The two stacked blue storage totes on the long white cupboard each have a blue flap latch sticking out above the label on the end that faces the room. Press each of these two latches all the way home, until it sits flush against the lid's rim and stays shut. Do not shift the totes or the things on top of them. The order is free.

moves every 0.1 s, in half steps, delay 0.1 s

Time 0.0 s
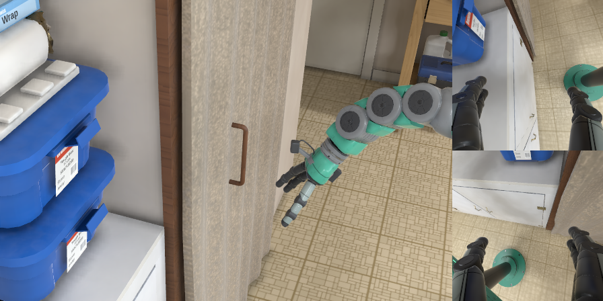C534 R542718526443582493506512599126t500425646i512574647m488574647e629646492 L460718418502583556587526458126t500575645i512426647m488426647e512648347

hold
R486508492501498504500
R464522480501498513500
R441534472501496519500
R426540467503494526500
R416544465505494528500
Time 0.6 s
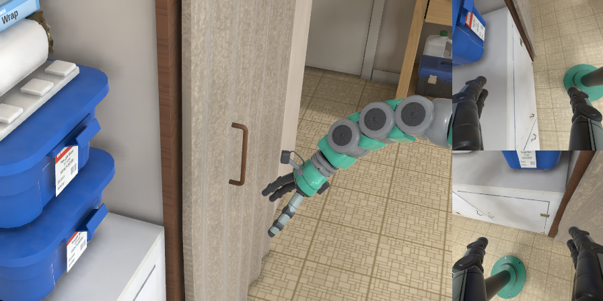C534 R530725520434574492501512599126t500425646i512574647m488574647e628652496 L461718418502583556587526458126t500575645i512426647m488426647e512648347

R412544466504496530500
R411544469502496530500
R410540473502494530500
R407540475502494530500
R404538480504496530500
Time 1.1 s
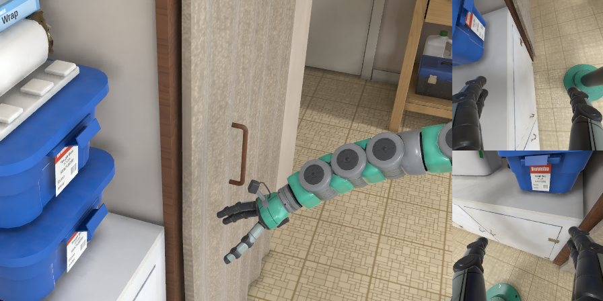C534 R505736512417555489493509599126t500425646i512574647m488574647e619671511 L461718418502583556587526458126t500575645i512426647m488426647e512648347

R402534488504496530500
R400532493502496530500
R422522497504498524500
R454512502502500515500
R476504506502500509500
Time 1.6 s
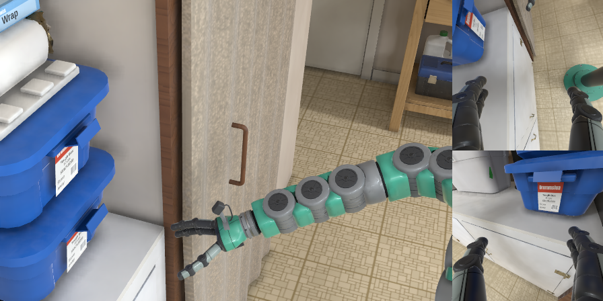C534 R483742510408536486487504599126t500425646i512574647m488574647e606695524 L461718418502583556587526458126t500575645i512426647m488426647e512648347

R482504503500500506500
R481504501500500506500
R481506501500500506500
R481506501500498506500
R481506501500498508500
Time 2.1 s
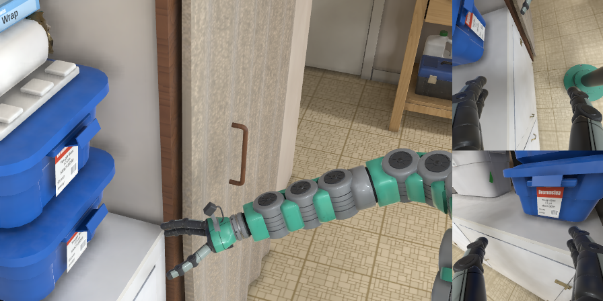C534 R478743511407533485486503599126t500425646i512574647m488574647e602698525 L461718418502583556587526458126t500575645i512426647m488426647e512648347

R481504503502500509500e480506505
R482502505
R478502506502500507500
R464504509501498511500e467520508
R448504515502498515500e450522509
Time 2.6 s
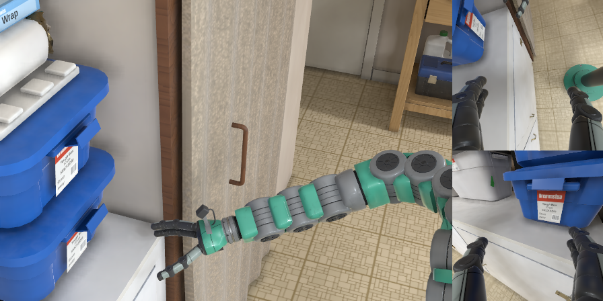C534 R471744512405526484484502599126t500425646i512574647m488574647e595700526 L461718418502583556587526458126t500575645i512426647m488426647e512648347

R459504514501500511500e461518506
R482502503500500506500e487518503
Re504512501
hold
hold
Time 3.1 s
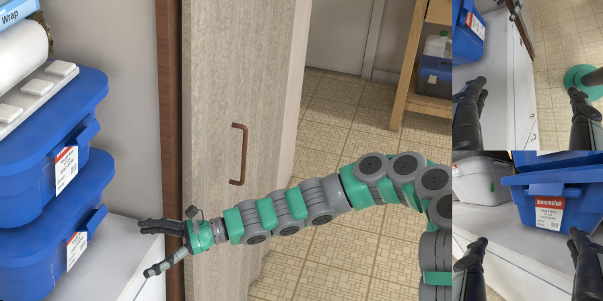C534 R466744513404521484483500599126t500425646i512574647m488574647e590703527 L461718418502583556587526458126t500575645i512426647m488426647e512648347

R472494488e472492488
R445486475e440478477
R436486470500502500500e429472470
R435486472e428472466
R434484469
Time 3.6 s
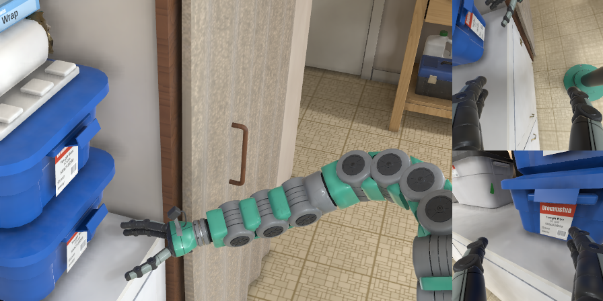C534 R455742509404521484484500599126t500425646i512574647m488574647e579698523 L461718418502583556587526458126t500575645i512426647m488426647e512648347

R438480470
R454470477
R473460484
R488456491
R497456495
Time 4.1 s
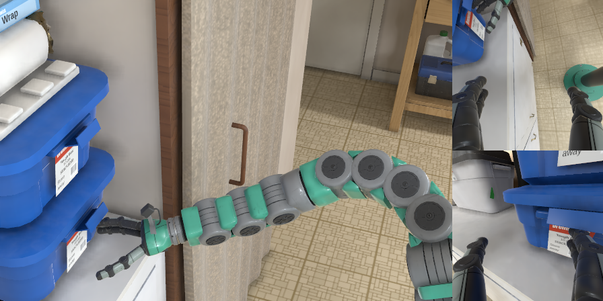C534 R443733502403521484484500599126t500425646i512574647m488574647e566689514 L461718418502583556587526458126t500575645i512426647m488426647e512648347

R498460499
R496464501
R491472504
R487480503
R486490505
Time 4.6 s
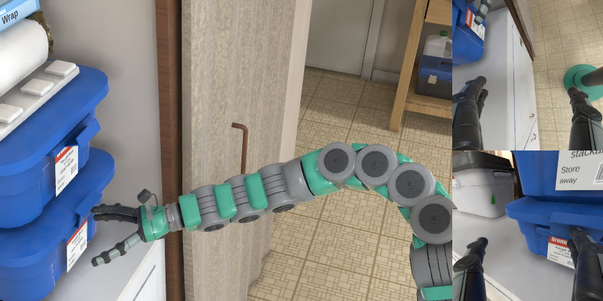C534 R441724502403521484484500599126t500425646i512574647m488574647e565681510 L461718418502583556587526458126t500575645i512426647m488426647e512648347

R486496506
hold
hold
hold
R516494496i500502499
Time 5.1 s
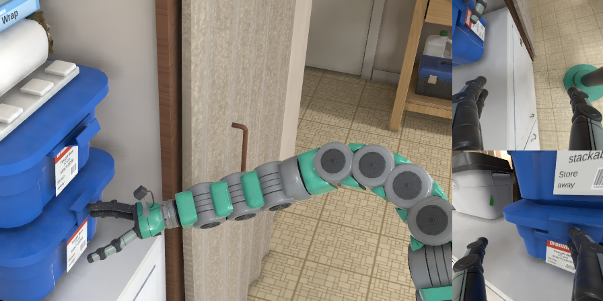C534 R440724503403521485485500599126t500425646i512572647m488574647e564681510 L461718418502583556587526458126t500575645i512426647m488426647e512648347

R534484491i500503499
R534454491499502502500i500501500
R523426492499504504500
R510410494499504504500
R499402498501504504500
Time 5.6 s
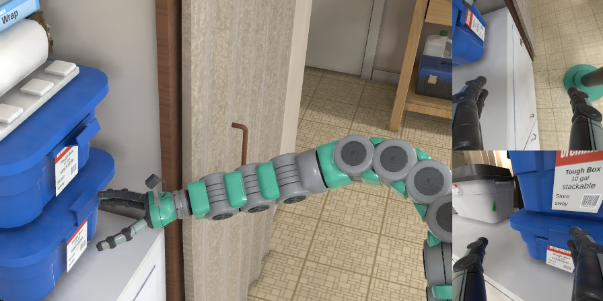C534 R446709501402518488487500599126t500425646i512574647m488574647e573673507 L461718418502583556587526458126t500575645i512426647m488426647e512648347

R492398500501506504500
R486398505498506506500
R481406503498506506500
R477418500
R483432502499502504500
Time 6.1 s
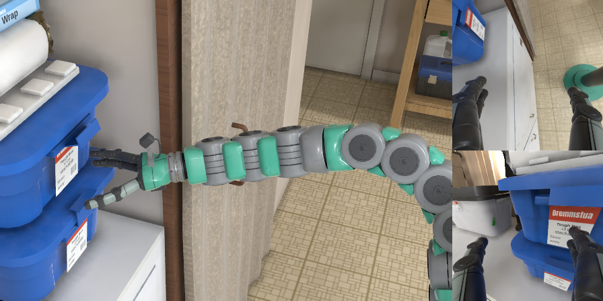C534 R442684501402516492492500600126t500425646i512574647m488574647e570656492 L461718418502583556587526458126t500575645i512426647m488426647e512648347

R493446504
R499458502
R500460500
R498462499
R496468501
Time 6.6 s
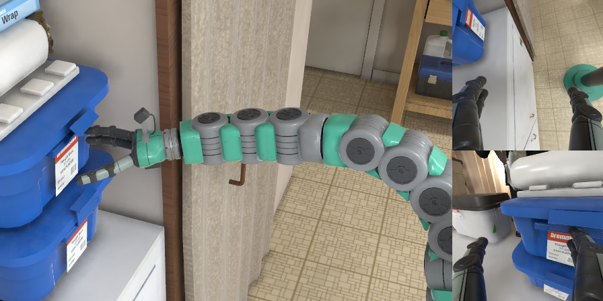C534 R441672502401514492492501600126t500425646i512574647m488574647e568651486 L461718418502583556587526458126t500575645i512426647m488426647e512648347

R493476504
R488486505
R486494506i500500499
R486498505
R491500502
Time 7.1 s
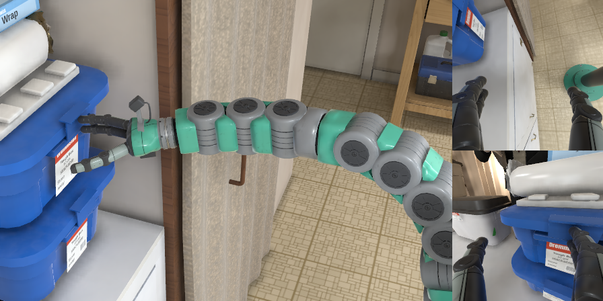C534 R438668503401514492492500600126t500425646i512574647m488574647e566650485 L461718418502583556587526458126t500575645i512426647m488426647e512648347

R496500501
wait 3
R495500503i500500501
hold
hold
Ri500501500
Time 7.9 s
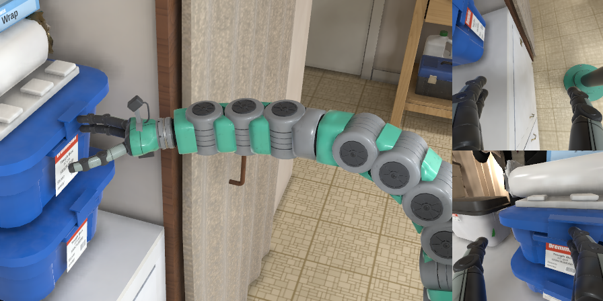C534 R438668503401514494494501600126t500425646i512573647m488574647e565651484 L461718418502583556587526458126t500575645i512426647m488426647e512648347

hold
R499500502
R525500501
R556502501i500501500
R584504502e581482501
R604502506
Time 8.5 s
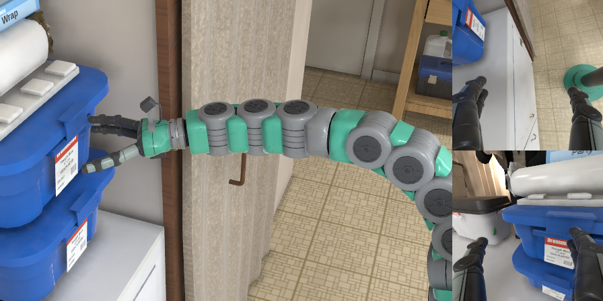C534 R449668503401513493493500600126t500425646i512575647m488574647e576648486 L461718418503583556587526458126t500575645i512426647m488426647e512648347

R609506509i500499500
R609506509
R595514509
R578510509
R544508506
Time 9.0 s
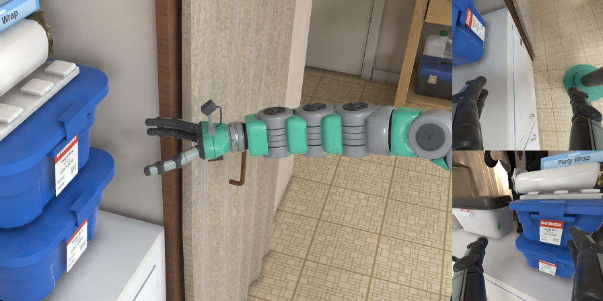C534 R473670505401513493493500600126t500425646i512574647m488574647e598647488 L460718418503583556587526458126t500575645i512426647m488426647e512649347

R516500502
hold
hold
hold
hold
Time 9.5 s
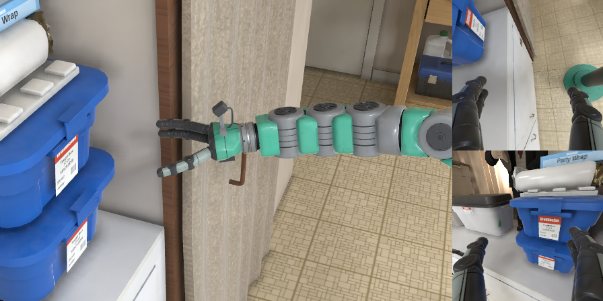C534 R477671505401514492492500600126t500425646i512574647m488574647e603647488 L461718418502583556587526458126t500575645i512426647m488426647e512648347

hold
hold
hold
hold
hold
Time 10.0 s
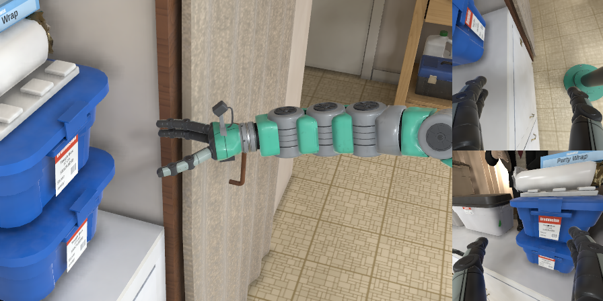C534 R477671505401514492492500600126t500425646i512574647m488574647e603647488 L461718418502583556587526458126t500575645i512426647m488426647e512648347

hold
hold
hold
hold
hold
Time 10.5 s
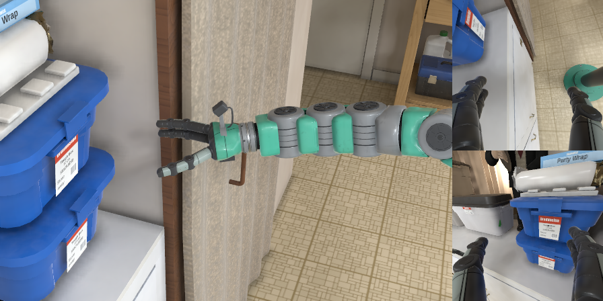C534 R477671505401514492492500600126t500425646i512574647m488574647e603647488 L461718418502583556587526458126t500575645i512426647m488426647e512648347

done
